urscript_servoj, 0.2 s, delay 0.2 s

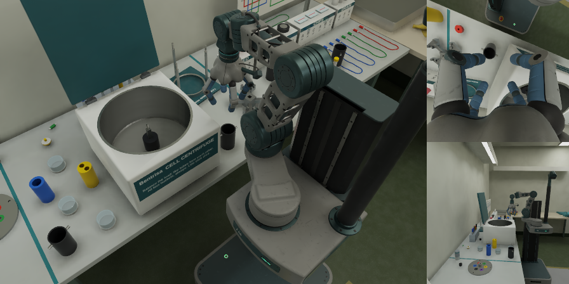R joints 123 -24 -27 132 -1 75 -72, -61 -336 291, 1 0 -100, 90 -44 0, 74, tips 0 -47 157, 46 0 158, 0 46 158, -46 0 158. Torso joints 591. Base. Camera 494 269 1053, -40 -50 -77, -77 64 -1
servoj([2.1512, -0.4153, -0.4660, 2.3019, -0.0202, 1.3092, -1.2558])
rq_move(137)
set_thumb([0.000, -0.047, 0.157])
set_index([0.046, 0.000, 0.158])
set_middle([0.000, 0.046, 0.158])
set_ring([-0.046, 0.000, 0.158])
set_torso([0.591])
set_base([0.000, 0.000, 0.0000])

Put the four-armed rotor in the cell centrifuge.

servoj([2.2214, -0.2724, -0.2182, 2.1835, 0.0025, 1.1726, -1.1834])
rq_move(136)
set_index([0.047, 0.000, 0.158])
set_middle([0.000, 0.047, 0.158])
set_ring([-0.047, 0.000, 0.158])
set_base([0.000, 0.000, 0.0004])
